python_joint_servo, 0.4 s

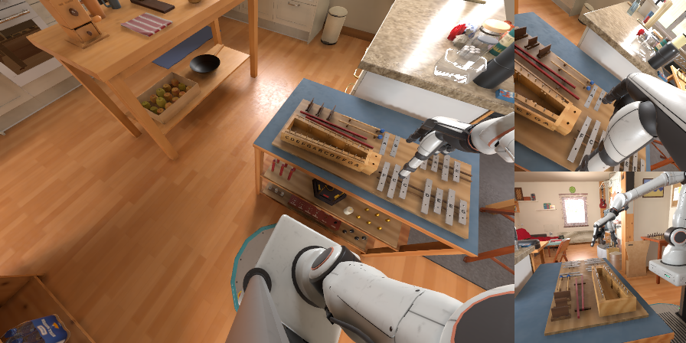R joints 18 -14 126 9 40 -41, 522 -87 943, 0 0 -100, 100 0 0, 97, tips 21 -16 175, 22 143 178, 9 62 106, -14 57 94, -30 55 85. Torso joints 376. Base. Head 30 62. Camera -5 188 1423, 40 23 -89, 51 -86 0
arm.servo_j([0.320, -0.252, 2.201, 0.162, 0.696, -0.724])
arm.gripper.move(0.097)
arm.move_thumb(0.021, -0.016, 0.175)
arm.move_index(0.022, 0.143, 0.178)
arm.move_middle(0.009, 0.062, 0.106)
arm.move_ring(-0.014, 0.057, 0.094)
arm.move_little(-0.030, 0.055, 0.085)
torso.move(0.376)
base.move(0.000, 0.000, 0.000)
head.move(0.530, 1.090)

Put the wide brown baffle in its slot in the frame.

arm.servo_j([0.318, -0.255, 2.191, 0.150, 0.709, -0.717])
arm.move_thumb(0.021, -0.015, 0.175)
arm.move_index(0.022, 0.148, 0.176)
arm.move_middle(0.008, 0.062, 0.106)
torso.move(0.334)
